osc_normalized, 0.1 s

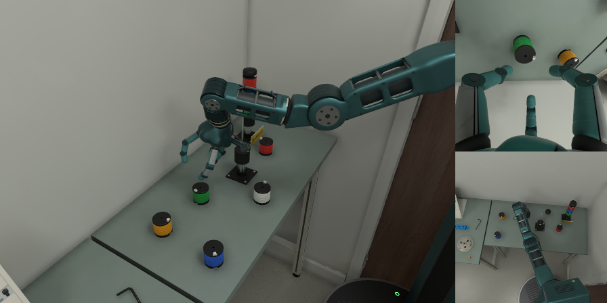R 699 -21 126, 41 15 -90, 56 73 38, 71, tips 0 -44 153, 38 22 152, -38 22 152. Camera 515 754 718, 11 -82 -56, -99 -13 -1

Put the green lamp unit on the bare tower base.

[0.001, 0.000, -0.056, 0.000, 0.000, 0.000, 0.03, 0.000, 0.000, 0.000, 0.000, 0.000, 0.000, 0.000, 0.000, 0.000]
